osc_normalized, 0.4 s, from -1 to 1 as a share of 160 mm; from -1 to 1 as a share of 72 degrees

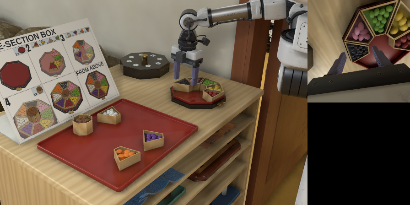R 708 -140 52, 1 1 -100, -100 2 -1, 72. Base. Camera -80 922 630, 59 -66 -46, -74 -67 1

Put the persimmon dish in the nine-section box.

[-0.156, 0.484, 0.175, 0.000, -0.002, 0.267, -0.31, 0.000, 0.000, 0.000]
